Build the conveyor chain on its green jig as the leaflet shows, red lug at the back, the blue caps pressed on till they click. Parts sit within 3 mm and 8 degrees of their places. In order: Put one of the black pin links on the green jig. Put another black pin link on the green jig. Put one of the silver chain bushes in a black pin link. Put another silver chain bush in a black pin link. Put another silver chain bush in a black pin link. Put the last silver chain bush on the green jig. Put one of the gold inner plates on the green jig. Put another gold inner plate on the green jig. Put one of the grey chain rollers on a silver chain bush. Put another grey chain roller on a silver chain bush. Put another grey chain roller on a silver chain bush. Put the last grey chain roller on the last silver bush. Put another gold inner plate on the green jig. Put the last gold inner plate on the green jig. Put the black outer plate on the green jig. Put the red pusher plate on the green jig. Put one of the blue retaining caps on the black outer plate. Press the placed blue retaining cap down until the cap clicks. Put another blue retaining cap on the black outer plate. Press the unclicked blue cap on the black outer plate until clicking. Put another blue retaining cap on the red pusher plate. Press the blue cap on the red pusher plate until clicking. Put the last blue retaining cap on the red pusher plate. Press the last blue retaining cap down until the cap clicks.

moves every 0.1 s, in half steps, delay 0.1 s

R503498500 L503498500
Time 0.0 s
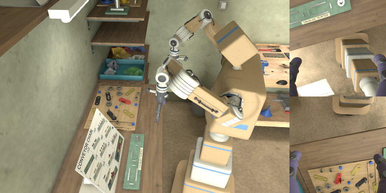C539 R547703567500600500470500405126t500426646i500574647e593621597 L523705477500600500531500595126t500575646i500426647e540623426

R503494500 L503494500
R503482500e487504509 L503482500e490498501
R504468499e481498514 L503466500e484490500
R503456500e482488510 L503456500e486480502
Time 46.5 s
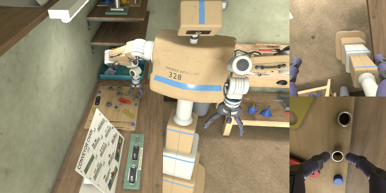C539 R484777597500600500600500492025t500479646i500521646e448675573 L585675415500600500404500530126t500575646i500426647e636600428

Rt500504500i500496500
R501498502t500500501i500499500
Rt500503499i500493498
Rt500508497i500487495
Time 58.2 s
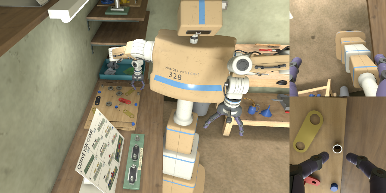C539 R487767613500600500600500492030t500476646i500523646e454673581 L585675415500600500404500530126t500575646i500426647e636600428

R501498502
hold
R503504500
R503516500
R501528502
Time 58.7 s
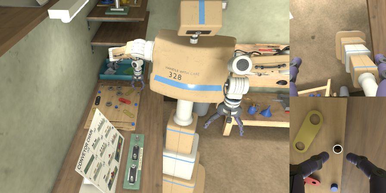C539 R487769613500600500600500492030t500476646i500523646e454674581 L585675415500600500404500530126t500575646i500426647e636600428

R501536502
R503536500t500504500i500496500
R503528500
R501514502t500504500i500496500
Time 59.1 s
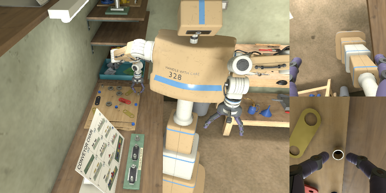C539 R487776613500600499600500492029t500477646i500522646e457677581 L585675415500600500404500530126t500575646i500426647e636600428

R501504502t500504500i500496500
Rt500504500i500496500
Rt500502499i500497499
Rt500505498i500491497
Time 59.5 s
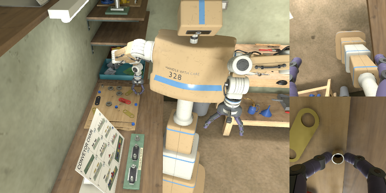C539 R487778613500600500600500492019t500482646i500518647e458677581 L585675415500600500404500530126t500575646i500426647e636600428

Rt500509496i500485494
Rt500510496
Ri500486495
hold
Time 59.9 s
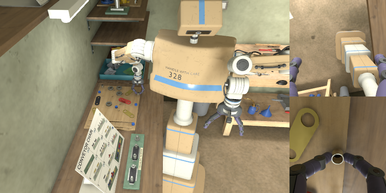C539 R487778613500600500600500492017t500483645i500516646e458678581 L585675415500600500404500530126t500575646i500426647e636600428

hold
R502478499
R502456493
R502440472
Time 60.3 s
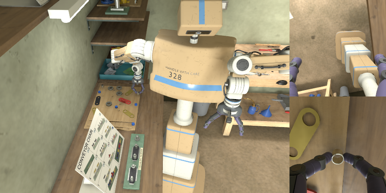C539 R487773613500600500600500492016t500483645i500516646e455675580 L585675415500600500404500530126t500575646i500426647e636600428

R502436445
R501454416
R501478401e457490460
R500492391
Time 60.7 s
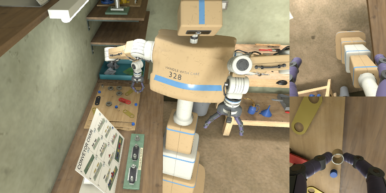C539 R487764596500600501600500492016t500483645i500516646e445670574 L585675415500600500404500530126t500575646i500426647e636600428

R501496392
R503498394
R501500392
R503500394
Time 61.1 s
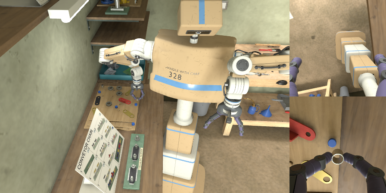C539 R487764575500600500600500492016t500483645i500516646e440669568 L585675415500600500404500530126t500575646i500426647e636600428

R501498392
R501498392
R503498397
R503498410
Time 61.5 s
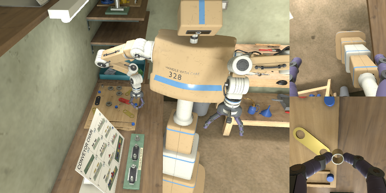C539 R487764549500600500600500492016t500483645i500516646e436670559 L585675415500600500404500530126t500575646i500426647e636600428

R504496422e475500444
R506496428e472498429
R506496437502500499500e477498422
R505496451e487510416
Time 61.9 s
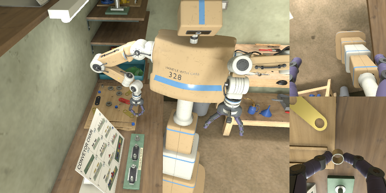C539 R488764532500600499600500492016t500483645i500516646e431671546 L585675415500600500404500530126t500575646i500426647e636600428

R500498455e495520400
R499500450e507526390
R498502430503500500500e519524379
R496502410
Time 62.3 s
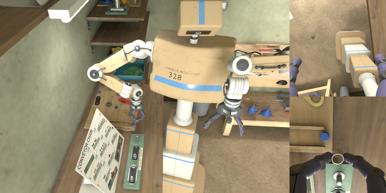C539 R488764517501600498600499493016t500483645i500516646e432675523 L585675415500600500404500530126t500575646i500426647e636600428

R495502400
R498500398
R502500405
R505498411501500502500
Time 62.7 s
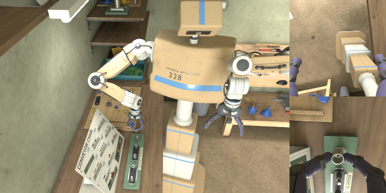C539 R486764495501600500600499493016t500483645i500516646e437675506 L585675415500600500404500530126t500575646i500426647e637600428

R504498422
R502500435
R501502446
R503504460
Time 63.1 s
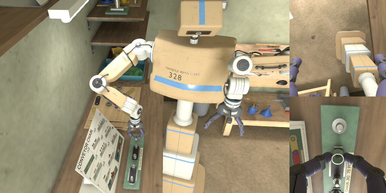C539 R487765480500600500600500493016t500483645i500516646e441674497 L585675415500600500404500530126t500575646i500426647e637600428

R502506475
R501504486
hold
hold
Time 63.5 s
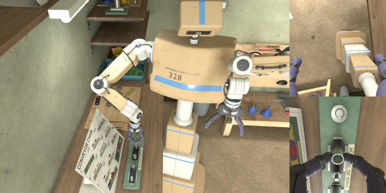C539 R487766476500600500600500493016t500483645i500516646e442675496 L585675415500600500404500530126t500575646i500426647e637600428

R501498502
hold
R501502502
R503510503
R503516503
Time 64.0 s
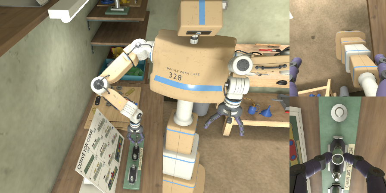C539 R487767476500600500600500493016t500483645i500516646e442675496 L585675415500600500404500530126t500575646i500426647e637600428

R501520504
R500518503
R501514502e505502496
R501512502
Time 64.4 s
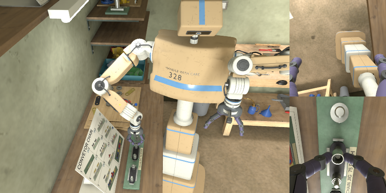C539 R487771476500600500600500493016t500483645i500516646e443677497 L585675415500600500404500530126t500575646i500426647e637600428

R501514502
R503516503
R501516502
R501512502
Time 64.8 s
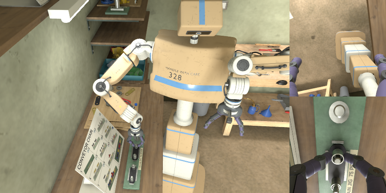C539 R487775476500600500600500493016t500483645i500516646e444678497 L585675415500600500404500530126t500575646i500426647e637600428

hold
hold
hold
hold
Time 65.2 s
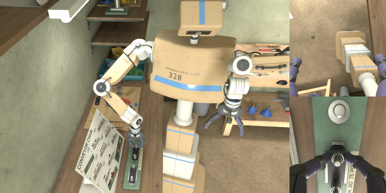C539 R487777476500600500600500493017t500483645i500516646e445679497 L585675415500600500404500530126t500575646i500426647e637600428

Rt500506498i500490496
Rt500501499i500498499
Rt500498500i500502500
Rt500497500i500503500
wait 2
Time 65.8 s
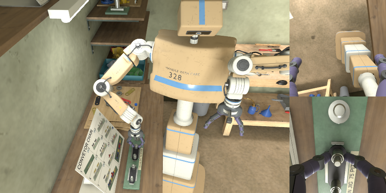C539 R487777476500600500600500493022t500480645i500519646e445679497 L585675415500600500404500530126t500575646i500426647e637600428

Rt500499500i500502500
Rt500499501i500502501
Rt500498501i500502501
hold
Ri500501500
R501490502
R501472502
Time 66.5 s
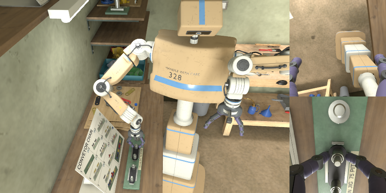C539 R487776476500600500600500493027t500478646i500521647e445679497 L585675415500600500404500530126t500575646i500426647e637600428

R501458502
R501452502
R500458503
R500476503
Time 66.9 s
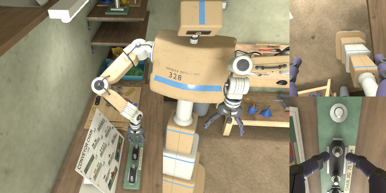C539 R487768476500600499600500493028t500478646i500522647e443676496 L585675415500600500404500530126t500575646i500426647e637600428

R501492502
hold
hold
B498500500
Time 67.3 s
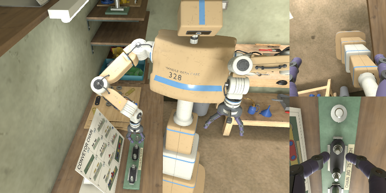C539 R487766476500600500600500493028t500478646i500522647e442675496 L585675415500600500404500530126t500575646i500426647e637600428

B491498501
B478495502
B464492502
B454489502
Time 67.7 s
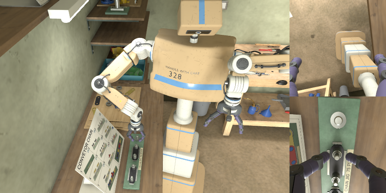C539 R488766484500600500600500493028t500478646i500522647e443675504 L586675423500600500404500529126t500575646i500426647e638599438

B446487503
B442487503
B443488503
B448488503
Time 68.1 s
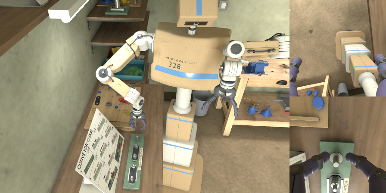C539 R490766507500600500600500494028t500478646i500522647e444675522 L589675447500600500404500529126t500575646i500426647e640600457

B457490502
B466492501
B479495501
hold
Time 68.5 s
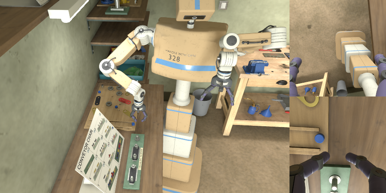C539 R491766524500600500600500494028t500478646i500522647e446675541 L590675465500600500404500528126t500575646i500426647e641600477

hold
hold
hold
hold
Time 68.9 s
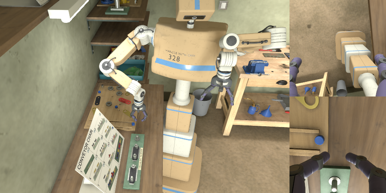C539 R491766523500600500600500494028t500478646i500522647e446675543 L590675464500600500404500528126t500575646i500426647e641600479

hold
hold
hold
hold
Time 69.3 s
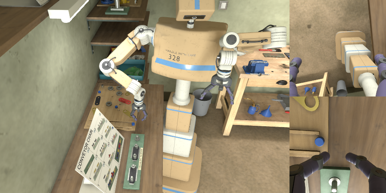C539 R491766524500600500600500495028t500478646i500522647e446675543 L590675465500600500404500528126t500575646i500426647e642600479

hold
R489494523t500499500i500501500
R473492545
R457494567t500499500
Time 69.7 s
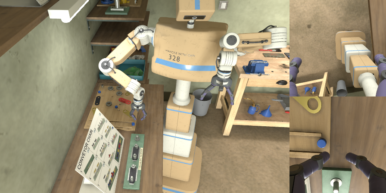C539 R488766528500600500600500495029t500477646i500522647e443674547 L591675465500600500404500528126t500575646i500426647e642600479

R446496581
R439498591
R440498590
R441498591500502500500
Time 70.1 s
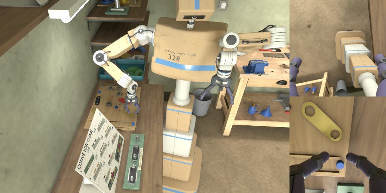C539 R475765547500600500600500495030t500477646i500523647e432668567 L590675465500600500404500528126t500575646i500426647e642600479

R441496591
R442496588
R439496591
R440498590
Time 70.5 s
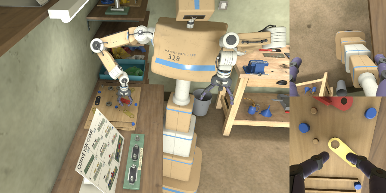C539 R462765566500600500600500494030t500477646i500523647e428655589 L590675465500600500404500528126t500575646i500426647e642600479

R440498590
R440496590
R440496592
R443496590
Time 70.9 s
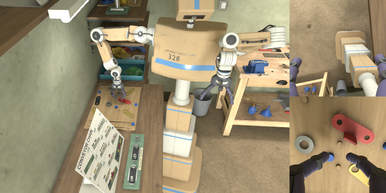C539 R448765586500600500600500494030t500477646i500523647e428643600 L590675465500600500404500528126t500575646i500426647e642600479

R442496588500502500500
R442498588
R442498588
R443496590
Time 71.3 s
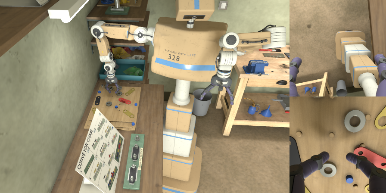C539 R435766605500600500600500493030t500477646i500523647e429639603 L590675465500600500404500528126t500575646i500426647e642600479

R440496592
R440498590498502501500
R442498588
R440498590
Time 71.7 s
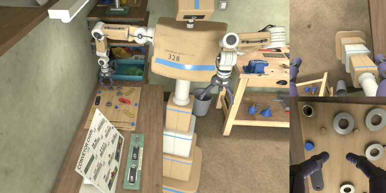C539 R421765625501600500600499492030t500477646i500523647e429644602 L590675465500600500404500528126t500575646i500426647e642600479

R443500587e515568514
R456506571
R471508552
R484506524
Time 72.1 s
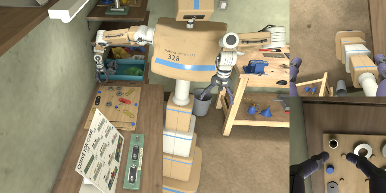C539 R411767639501600500600499492030t500477646i500523647e432656605 L590675465500600500404500528126t500575646i500426647e642600479

hold
hold
hold
hold
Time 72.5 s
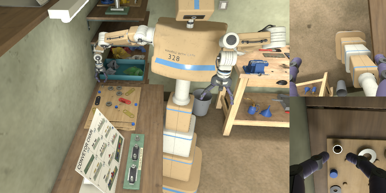C539 R410767641500600500600500492030t500477646i500523647e434660608 L590675465500600500404500528126t500575646i500426647e642600479

hold
R503496503
R505496503
R504496502
hold
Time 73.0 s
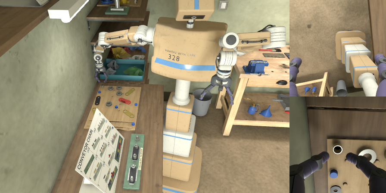C539 R410767641500600500600500492030t500477646i500523647e434660608 L590675465500600500404500528126t500575646i500426647e642600479

hold
R503512500
R502526499
R502536499
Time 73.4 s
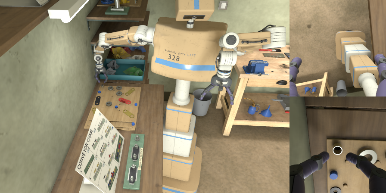C539 R410769641500600500600500492030t500477646i500523647e435661608 L590675465500600500404500528126t500575646i500426647e642600479

R502538499t500505500i500495500
R503530500
R504518502t500505500i500495500
R503510500t500501500i500498500
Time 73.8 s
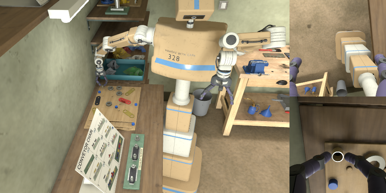C539 R410777640500600500600500492021t500481646i500519647e441670612 L590675465500600500404500528126t500575646i500426647e642600479

Rt500505499i500493498
Rt500509497i500487495
R501496502t500511496i500484494
hold
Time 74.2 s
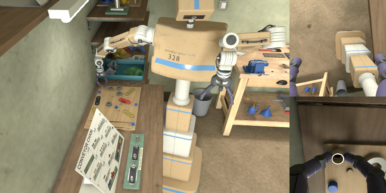C539 R410778640500600500600500492017t500483646i500517646e442671612 L590675465500600500404500528126t500575646i500426647e642600479

Rt500511496i500484494
hold
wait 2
R503482500
R503470500
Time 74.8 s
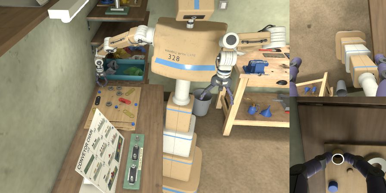C539 R410777640500600500600500492017t500483646i500516646e440670611 L590675465500600500404500528126t500575646i500426647e642600479

R511468501
R520472498
R521482500
R518494500
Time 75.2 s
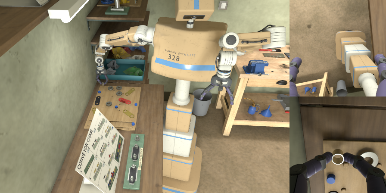C539 R412772640500600500600500492017t500483646i500516646e435663608 L590675465500600500404500528126t500575646i500426647e642600479

hold
hold
hold
hold
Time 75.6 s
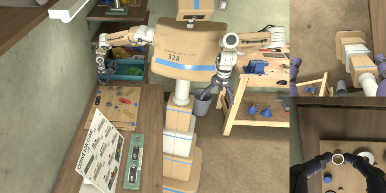C539 R413772640500600500600500492017t500483646i500516646e435662608 L590675465500600500404500528126t500575646i500426647e642600479

R504496502 B502500500
B508502500
B518504499
B527505499
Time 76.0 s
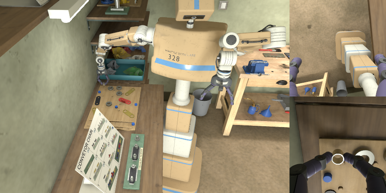C539 R414772637500600499600500492017t500483646i500516646e435662604 L590674462500600500404500528126t500575646i500426647e641600475

B533507499
B538509499
B541509499
B544509499
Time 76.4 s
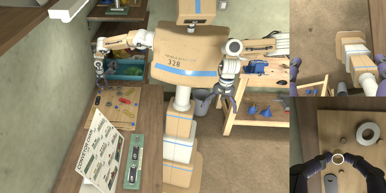C539 R413772623500600500600500492017t500483646i500516646e434662592 L589675447500600500404500528126t500575646i500426647e640600463

B542509499
B539508499
B532506499
B526505499
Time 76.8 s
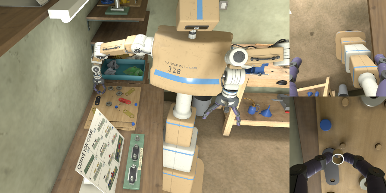C539 R411772605500600500600500491017t500483646i500516646e433662575 L587675428500600500404500528126t500575646i500426647e638600445

B517504500
B508502500
hold
hold
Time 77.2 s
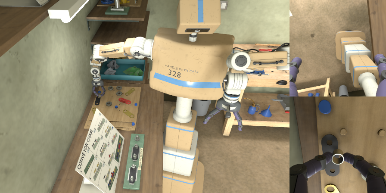C539 R411772599500600500600500491017t500483646i500516646e432663567 L586675423500600500404500529126t500575646i500426647e638600436

hold
hold
hold
hold
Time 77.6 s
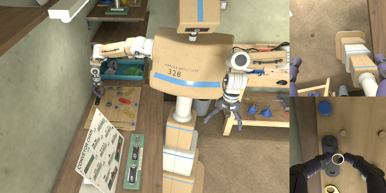C539 R411772599500600500600500491017t500483646i500516646e432662567 L586675423500600500404500529126t500575646i500426647e638600436

hold
hold
hold
R508476493
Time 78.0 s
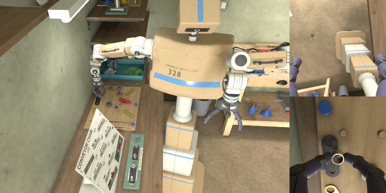C539 R411772600500600500600500491017t500483646i500516646e432662567 L586675423500600500404500529126t500575646i500426647e638600436

R515458481
R536460456
R554470431
R566482418
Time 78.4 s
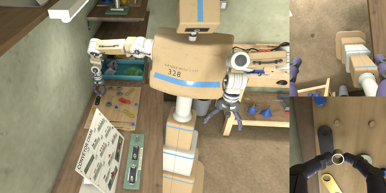C539 R416765592499600500600501491017t500483646i500516646e428652563 L586675423500600500404500529126t500575646i500426647e638600436

R568492417
R567496415
R564498415
R564498415
